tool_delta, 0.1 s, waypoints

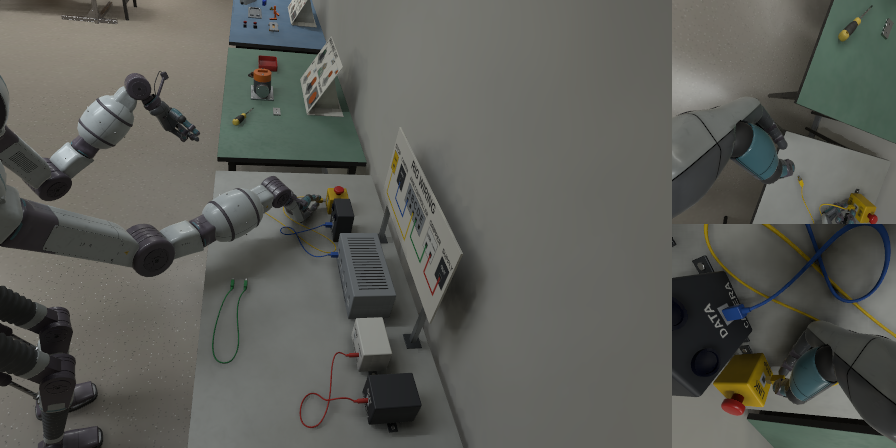R 64 1044 1323, 62 11 78, -9 99 -8, 1, tips 25 42 153, 25 71 155, 9 56 78. L -417 919 1492, 89 37 -26, 23 -86 -45, 10, tips 22 -36 153, 23 -80 155, 9 -54 93. Base. Camera 1885, 9 65 75, 99 -14 0

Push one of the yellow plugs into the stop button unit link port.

R499500500500500500499t501511497i501489497m500499500 L500500500500501499501t500500500i500500500m500500500 B500500501
